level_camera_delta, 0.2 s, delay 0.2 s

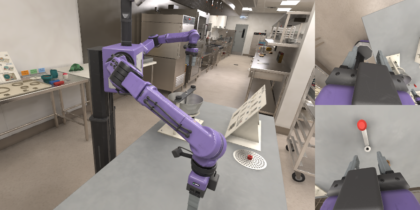R 148 477 404, 0 100 0, -50 0 -87, 55. L 278 244 1488, 0 100 0, 55 0 -83, 60. Base. Camera 567, 2 38 92, 100 -6 0

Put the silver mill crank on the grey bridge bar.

R499566500499500499500 L500500500 B500500500
